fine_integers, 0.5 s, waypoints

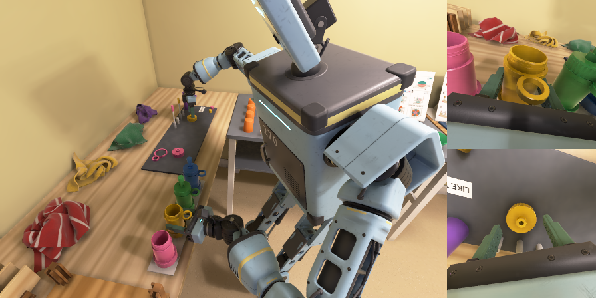R 236 -738 60, 0 0 -100, 2 100 0, 74. L 452 -11 71, 78 -60 -17, -61 -79 -1, 58. Base. Camera 445 464 718, -26 -75 -61, -95 32 1
23641,-73838,6000,-285,-31374,-55,7446,45220,-1051,7099,20205,-6894,17028,5775,0,0,0

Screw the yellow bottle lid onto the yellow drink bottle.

23585,-73848,2843,-234,-31386,-48,7446,45222,-1053,7110,20215,-6880,17040,4788,10,-1,-1
